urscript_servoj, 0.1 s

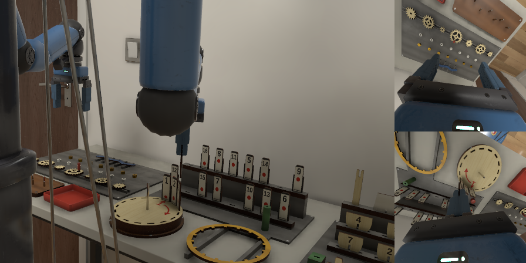R joints -14 -8 117 0 -109 -2, 370 -142 190, 1 0 -100, -28 96 0, 3. L joints 9 23 84 0 -107 -9, 564 296 224, 0 0 -100, 0 100 0, 94. Torso joints 845. Base. Camera -555 -462 455, 93 29 -22, 31 -95 6
servoj([-0.2491, -0.1392, 2.0407, 0.0011, -1.8960, -0.0364]) # right
rq_move(247) # right
servoj([0.1653, 0.4061, 1.4595, 0.0003, -1.8664, -0.1651]) # left
rq_move(0) # left
set_torso([0.845])
set_base([0.000, 0.000, 0.0000])

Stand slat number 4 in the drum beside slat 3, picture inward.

servoj([-0.2504, -0.2050, 2.0210, 0.0003, -1.8105, 0.0956]) # right
rq_move(255) # right
servoj([0.1650, 0.4072, 1.4567, -0.0001, -1.8647, -0.1650]) # left
set_base([0.000, 0.000, -0.0002])
